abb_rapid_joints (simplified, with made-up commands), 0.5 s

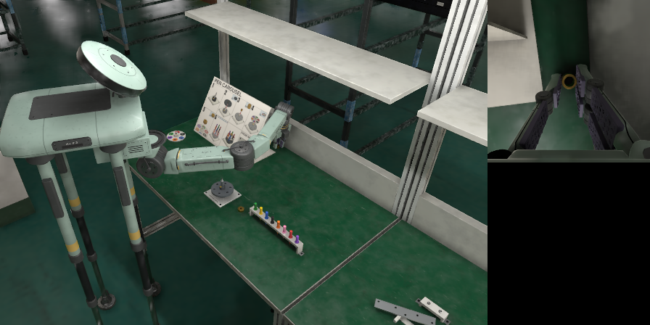R joints 22 93 -86 69 -78 81 -63, 848 214 825, 2 31 -95, 94 32 13, 19. Torso joints 586. Base. Camera 199 -1408 2013, 22 77 -60, 96 -28 0
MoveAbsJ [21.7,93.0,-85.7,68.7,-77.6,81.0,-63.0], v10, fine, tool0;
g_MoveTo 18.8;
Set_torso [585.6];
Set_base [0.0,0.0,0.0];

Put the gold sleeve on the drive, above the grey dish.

MoveAbsJ [23.1,94.6,-84.2,67.5,-76.0,83.9,-66.9], v80, fine, tool0;
g_MoveTo 13.1;
